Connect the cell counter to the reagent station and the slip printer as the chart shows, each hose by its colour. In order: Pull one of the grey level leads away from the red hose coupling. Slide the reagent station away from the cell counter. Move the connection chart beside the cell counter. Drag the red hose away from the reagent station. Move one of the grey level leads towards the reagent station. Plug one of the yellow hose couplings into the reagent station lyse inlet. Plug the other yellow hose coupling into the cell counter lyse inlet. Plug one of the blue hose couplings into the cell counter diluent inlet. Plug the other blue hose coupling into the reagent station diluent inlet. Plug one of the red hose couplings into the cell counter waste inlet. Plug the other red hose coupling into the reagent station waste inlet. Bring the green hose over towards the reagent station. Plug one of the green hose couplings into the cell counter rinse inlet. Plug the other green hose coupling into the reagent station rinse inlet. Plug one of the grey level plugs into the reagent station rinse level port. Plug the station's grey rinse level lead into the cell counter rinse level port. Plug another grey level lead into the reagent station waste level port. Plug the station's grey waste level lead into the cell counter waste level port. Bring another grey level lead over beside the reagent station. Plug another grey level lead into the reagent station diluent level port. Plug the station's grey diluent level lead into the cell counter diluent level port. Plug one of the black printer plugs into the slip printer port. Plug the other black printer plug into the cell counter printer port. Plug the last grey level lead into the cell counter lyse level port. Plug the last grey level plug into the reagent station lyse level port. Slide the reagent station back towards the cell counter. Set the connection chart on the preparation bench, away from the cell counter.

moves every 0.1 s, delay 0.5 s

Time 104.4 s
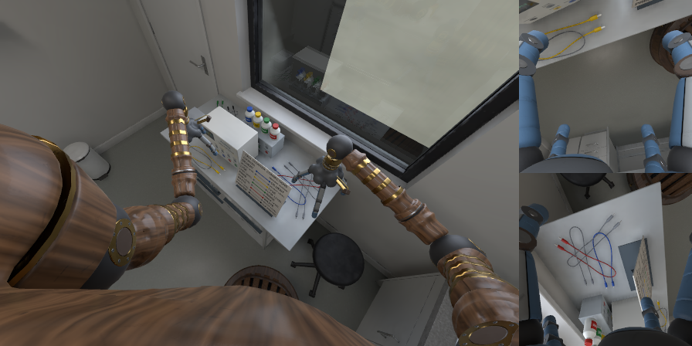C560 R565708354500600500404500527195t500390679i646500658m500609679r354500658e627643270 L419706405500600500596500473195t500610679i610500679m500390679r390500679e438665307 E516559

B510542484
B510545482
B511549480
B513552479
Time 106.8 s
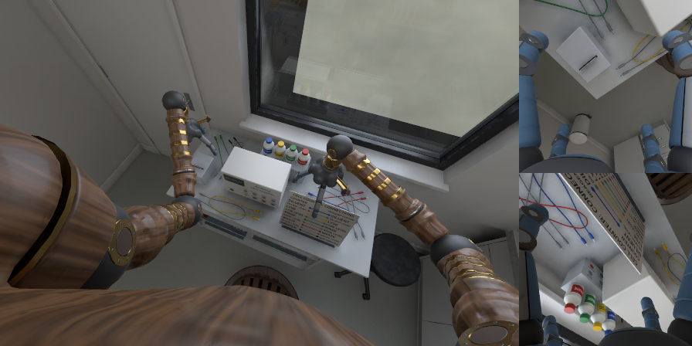C560 R566708353500600500404500527195t500390679i646500658m500609679r354500658e630643269 L419706404500600500596500473195t500610679i610500679m500390679r390500679e441665304 E516559

B504519493
B503514495
B502508497
hold
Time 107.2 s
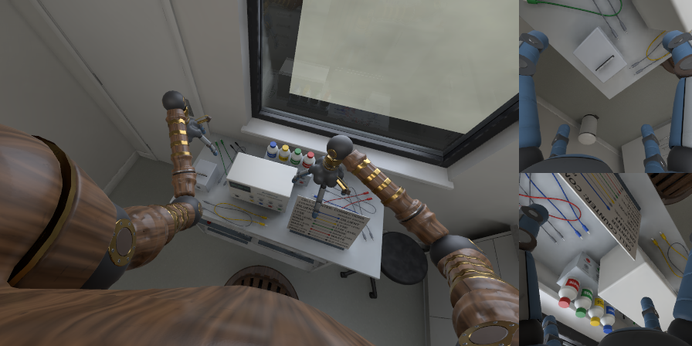C560 R566708353500600500404500527195t500390679i646500658m500609679r354500658e628643269 L420706404500600500596500473195t500610679i610500679m500390679r390500679e440665305 E516559

hold
hold
E490494
E469482
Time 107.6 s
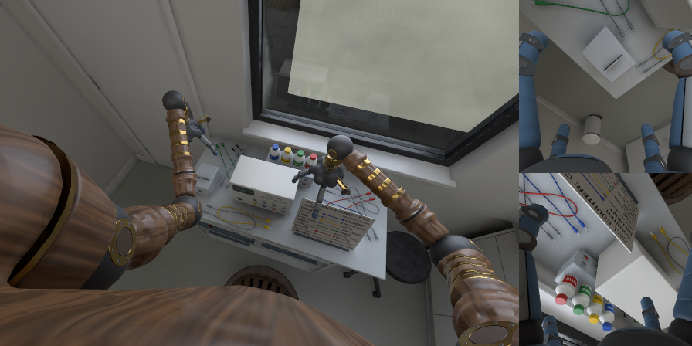C560 R566708353500600500404500527195t500390679i646500658m500609679r354500658e629643269 L420706404500600500596500473195t500610679i610500679m500390679r390500679e440665305 E516559

E446468
E437463
E450471
hold
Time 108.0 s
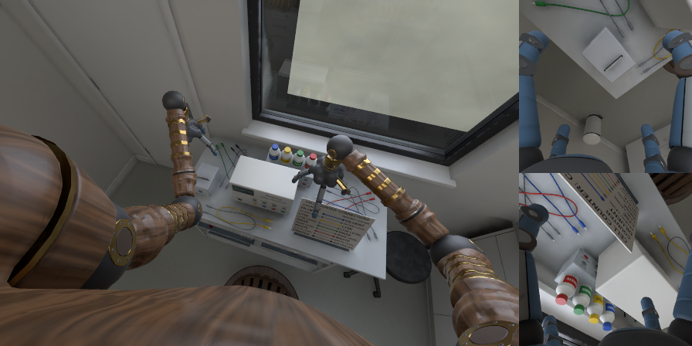C560 R565708354500600500404500526195t500390679i646500658m500609679r354500658e627643271 L418706404500600500597500474195t500610679i610500679m500390679r390500679e438665305 E516559

hold
hold
hold
hold
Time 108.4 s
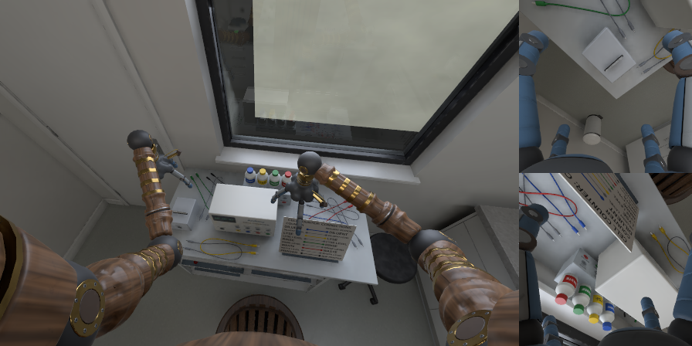C552 R535711363500600500400500504195t500390679i646500658m500609679r354500658e615646296 L381709378500600500600500497195t500610679i610500679m500390679r390500679e424667287 E502551

hold
hold
hold
L501499500501501500500
L501499501501504499500
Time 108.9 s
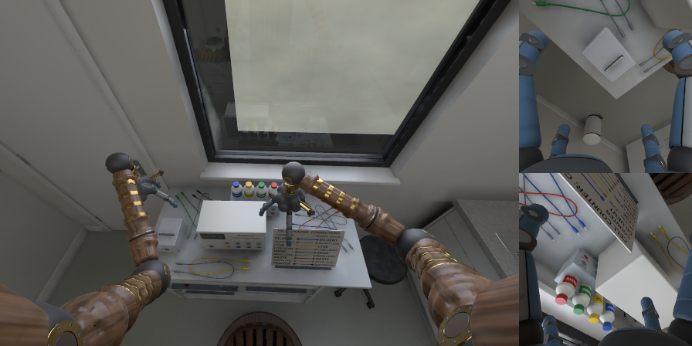C551 R530711364500600500400500499195t500390679i646500658m500609679r354500658e612646300 L375709373500600500600500501195t500610679i610500679m500390679r390500679e421668283 E500550

L501500502502506498500
L501500504503508498500e493498501
L502500505503510498500e491498500
L501500506504511497500e491498501
L502501507505513496500e491498500
L503501507506515496500e490498499
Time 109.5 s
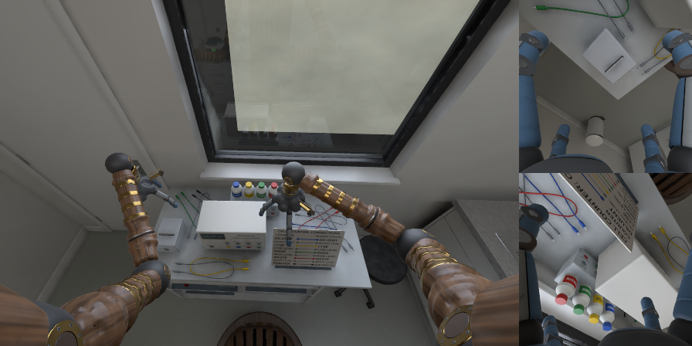C551 R530711364500600500400500499195t500390679i646500658m500609679r354500658e612646300 L375710374502600501600499496195t500610679i610500679m500390679r390500679e421668283 E500550

L503500508507516496500e489498498
L503500508508518496500e488498498
L504501507508519496500e487498497
L505501506509519495500e487498496
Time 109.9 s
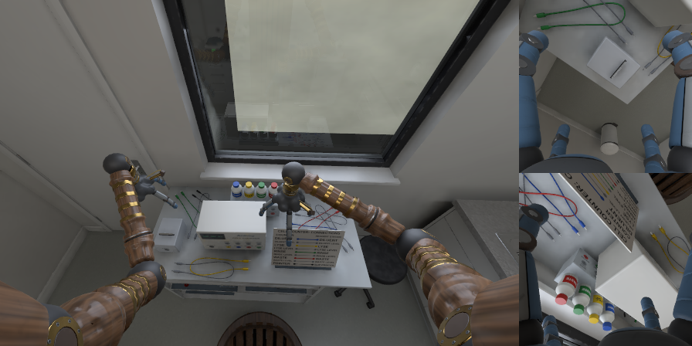C551 R530711364500600500400500499195t500390679i646500658m500609679r354500658e612646300 L376710377506600506597495478195t500610679i610500679m500390679r390500679e417667282 E500550

L505501506510519495500e486498495
L505501505510520495500e485497494
L505501504511520496500e485497493
L505500502512520496500e486498492
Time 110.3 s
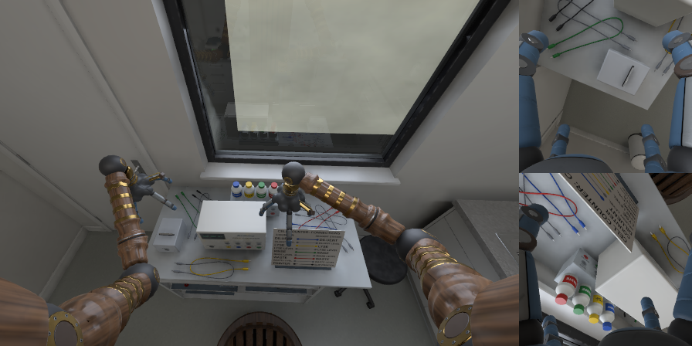C551 R530711364500600500400500499195t500390679i646500658m500609679r354500658e612646300 L377711381515598514587494452195t500610679i610500679m500390679r390500679e412667280 E500550

L506500501513519495500e486499492
L506500500513518495500e486498491
L505500499513518496500e486498491
L505500498513517497500e487498490
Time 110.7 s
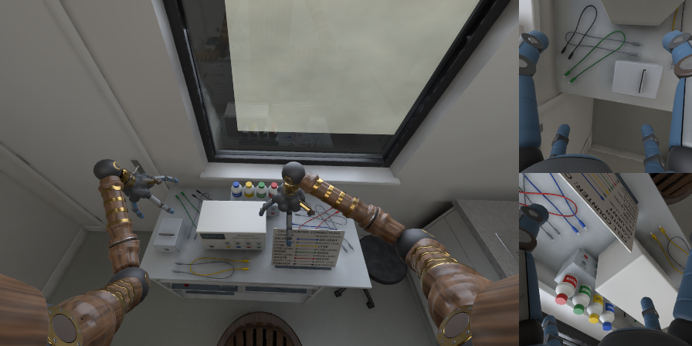C551 R530711364500600500400500499195t500390679i646500658m500609679r354500658e613646300 L380712385527594522568498427195t500610679i610500679m500390679r390500679e407666277 E500550

L505500496514515496500e488498489
L505499495514514496500e488498489
L504499494513513497500e488498490
L503499494512512497500e489498491
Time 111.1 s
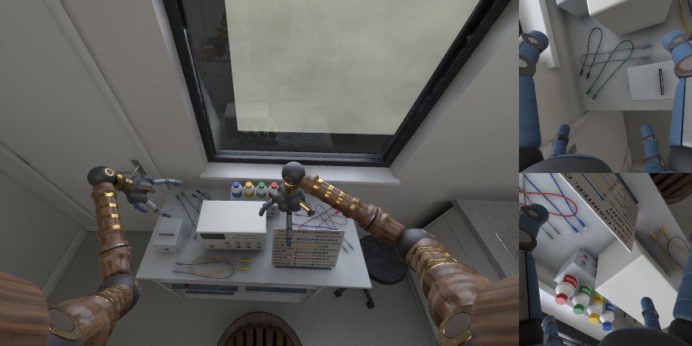C551 R530711364500600500400500499195t500390679i646500658m500609679r354500658e613646301 L382712386540587530545510411195t500610679i610500679m500390679r390500679e401666272 E500550

L503499494512510497500e490498491
L503499494512509497500e492498490
L503499494511508498500e492498491
L502499494510506498500e493498492
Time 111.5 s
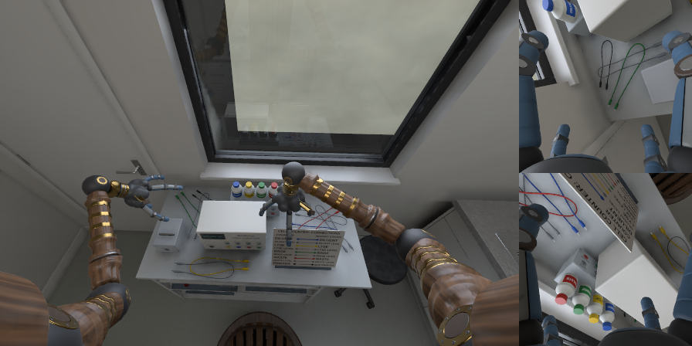C551 R530711364500600500400500499195t500390679i646500658m500609679r354500658e613646301 L385712385551578537525527407195t500610679i610500679m500390679r390500679e397666266 E500550

L501499494509505498500e494499493
L501499494508504498500e494499494
L501499495506503499500e495498496
L501498496505503499500e496498497
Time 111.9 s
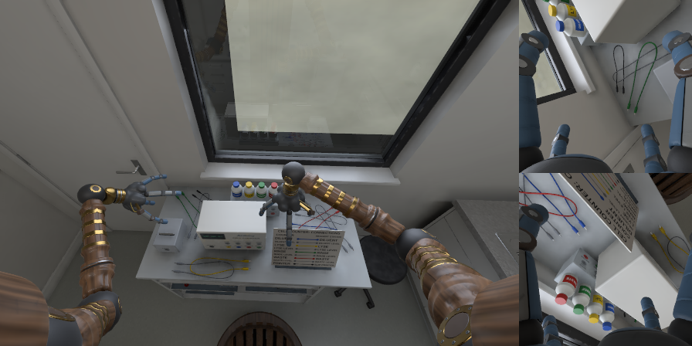C551 R530711364500600500400500499195t500390679i646500658m500609679r354500658e613646301 L386712383559569542513543411195t500610679i610500679m500390679r390500679e394666261 E500550

L501498496504502500500e496498499
L501499497502501500500e497499500
hold
hold
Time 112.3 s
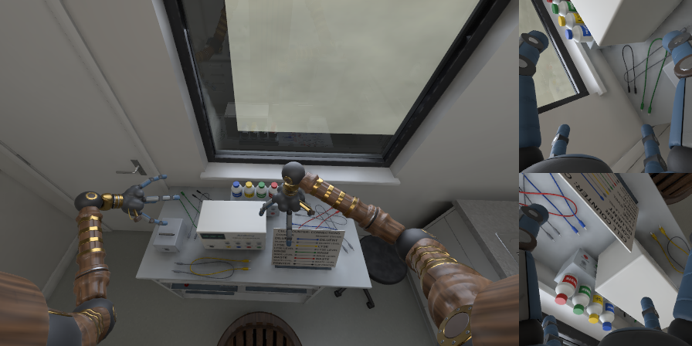C551 R530711365500600500400500499195t500390679i646500658m500609679r354500658e613646301 L386712381563562546508553416195t500610679i610500679m500390679r390500679e392666257 E500550

L501498499
hold
hold
hold
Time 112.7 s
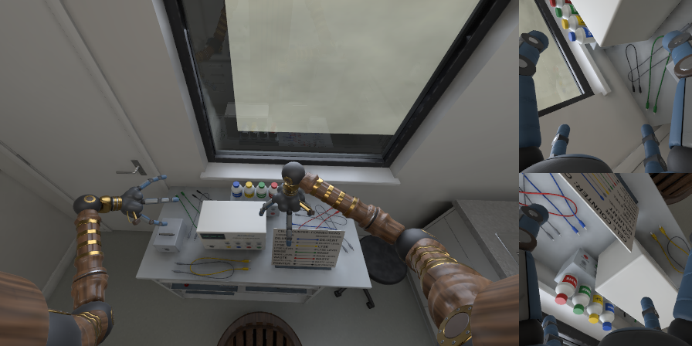C551 R530711365500600500400500499195t500390679i646500658m500609679r354500658e613646301 L386712381565561547507556418195t500610679i610500679m500390679r390500679e392666256 E500550

hold
L502497498
hold
L502498498
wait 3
L501499499501501500500
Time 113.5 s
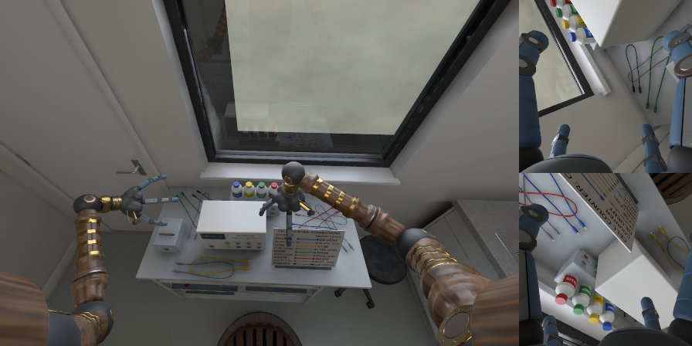C551 R530711365500600500400500499195t500390679i646500658m500609679r354500658e613646301 L386711380565561547507556418195t500610679i610500679m500390679r390500679e392666256 E500550

L502498500501502501500
L504497502502503503500
L506496504503505505500
L507495506503507506500e487492508
L508494508503509507500e483489509
